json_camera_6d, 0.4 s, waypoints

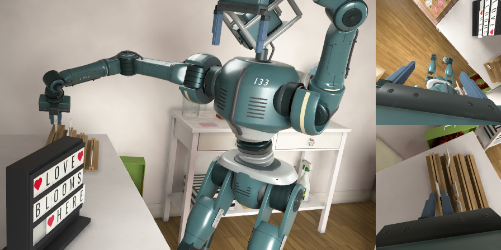R -520 -16 1665, -19 68 71, 98 5 21, 15. L 118 -194 1011, -11 95 28, -79 -26 56, 110. Base. Camera 637, 11 -95 -28
{"right": {"position": [-0.520, -0.016, 1.665], "rotation": [-0.110, -0.734, 0.670, 0.976, 0.047, 0.211], "gripper": 0.015}, "left": {"position": [0.118, -0.194, 1.011], "rotation": [-0.607, 0.154, -0.780, -0.787, -0.255, 0.562], "gripper": 0.110}, "base": [0.000, 0.000, 0.000]}

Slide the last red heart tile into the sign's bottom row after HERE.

{"right": {"position": [-0.521, -0.005, 1.668], "rotation": [-0.111, -0.727, 0.678, 0.976, 0.048, 0.212], "gripper": 0.015}, "left": {"position": [0.118, -0.194, 1.011], "rotation": [-0.607, 0.154, -0.780, -0.787, -0.255, 0.562], "gripper": 0.110}, "base": [0.000, 0.000, 0.000]}
